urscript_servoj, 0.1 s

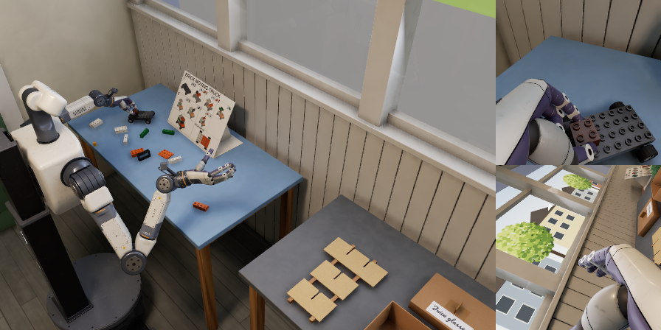R joints 1 28 22 137 -26 -52 141, 478 -472 366, 93 -2 36, -2 -100 1, 96, tips 15 -12 123, 21 106 124, 4 106 125, -13 107 122, -28 104 102. L joints 17 57 -10 86 55 -44 55, 628 481 49, 41 -47 -78, -77 -63 -3, 14, tips 18 -26 124, 16 -66 125, 7 -45 63, -10 -43 56, -22 -42 51. Torso joints 579. Base. Camera -291 -1488 1410, 51 57 -65, 74 -67 -2
servoj([0.0208, 0.4819, 0.3785, 2.3911, -0.4606, -0.9138, 2.4528]) # right
rq_move(0) # right
set_thumb([0.015, -0.012, 0.123]) # right
set_index([0.021, 0.106, 0.124]) # right
set_middle([0.004, 0.106, 0.125]) # right
set_ring([-0.013, 0.107, 0.122]) # right
set_little([-0.028, 0.104, 0.102]) # right
servoj([0.2898, 0.9956, -0.1710, 1.4966, 0.9597, -0.7649, 0.9604]) # left
rq_move(217) # left
set_thumb([0.018, -0.026, 0.124]) # left
set_index([0.016, -0.066, 0.125]) # left
set_middle([0.007, -0.045, 0.063]) # left
set_ring([-0.010, -0.043, 0.056]) # left
set_little([-0.022, -0.042, 0.051]) # left
set_torso([0.579])
set_base([0.000, 0.000, 0.0000])

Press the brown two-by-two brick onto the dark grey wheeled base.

servoj([0.0231, 0.4838, 0.3779, 2.3915, -0.4590, -0.9164, 2.4515]) # right
servoj([0.2961, 0.9974, -0.1753, 1.4985, 0.9617, -0.7858, 0.9643]) # left
rq_move(252) # left
set_thumb([0.018, -0.025, 0.124]) # left
set_index([0.016, -0.067, 0.125]) # left
set_middle([0.007, -0.044, 0.063]) # left
set_ring([-0.011, -0.043, 0.056]) # left
set_little([-0.021, -0.041, 0.051]) # left
